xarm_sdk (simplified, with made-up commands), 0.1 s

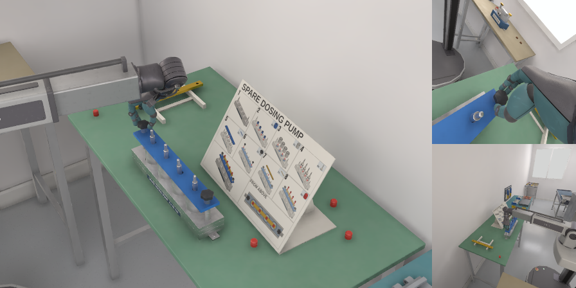R 657 -11 141, 0 -1 -100, -49 87 -1, 31, tips 15 24 122, 24 70 123, 6 70 123, -9 31 78, -18 32 70. Base. Camera 146 -1387 1220, 38 68 -63, 87 -49 -1
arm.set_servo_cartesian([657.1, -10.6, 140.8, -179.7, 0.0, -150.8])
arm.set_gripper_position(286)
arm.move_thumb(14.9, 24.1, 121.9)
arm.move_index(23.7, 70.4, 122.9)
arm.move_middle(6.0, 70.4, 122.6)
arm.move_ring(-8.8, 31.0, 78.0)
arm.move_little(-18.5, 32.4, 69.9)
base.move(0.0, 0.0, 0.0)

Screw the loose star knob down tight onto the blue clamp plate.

arm.set_servo_cartesian([657.0, -10.6, 140.9, -179.7, 0.0, -156.8])
arm.set_gripper_position(130)
arm.move_thumb(16.3, 37.9, 117.4)
arm.move_index(23.3, 64.9, 121.4)
arm.move_middle(6.0, 65.6, 120.6)
arm.move_ring(-8.8, 30.5, 75.5)
arm.move_little(-17.5, 31.9, 68.4)
